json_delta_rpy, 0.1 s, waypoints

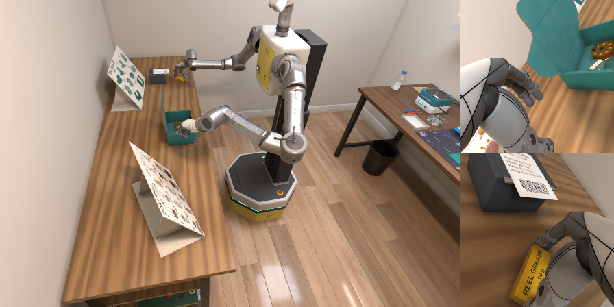R 524 -644 20, 0 0 -100, 64 -77 0, 98, tips 9 -8 134, 25 105 137, 7 109 136, -11 43 71. L 568 282 193, 12 -12 -99, -69 70 -17, 58, tips 13 -14 134, 26 -88 135, 7 -87 135, -11 -43 71. Base. Camera 654 1252 1022, -21 -69 -69, -97 24 6

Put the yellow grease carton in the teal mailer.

{"right": {"position": {"x": 0.2, "y": -0.2, "z": -0.2}, "rotation": {"roll": 0.1, "pitch": 0.0, "yaw": 0.0}, "grip": 0.96, "thumb": {"thumb_x": 0.5, "thumb_y": 1.6, "thumb_z": 0.1}, "index": {"index_x": 0.0, "index_y": 6.0, "index_z": -2.0}, "middle": {"middle_x": -0.1, "middle_y": -0.8, "middle_z": 0.0}, "ring": {"ring_x": 0.0, "ring_y": 0.0, "ring_z": 0.1}}, "left": {"position": {"x": 0.2, "y": 0.5, "z": -0.7}, "rotation": {"roll": 0.1, "pitch": 0.3, "yaw": 0.2}, "thumb": {"thumb_x": 0.2, "thumb_y": -0.1, "thumb_z": 0.0}, "index": {"index_x": 0.0, "index_y": -0.3, "index_z": 0.0}, "middle": {"middle_x": 0.9, "middle_y": -0.2, "middle_z": -0.1}, "ring": {"ring_x": 0.0, "ring_y": -0.1, "ring_z": -0.9}}, "base": {"forward": 0.1, "left": -0.5, "turn_left": 0.0}}
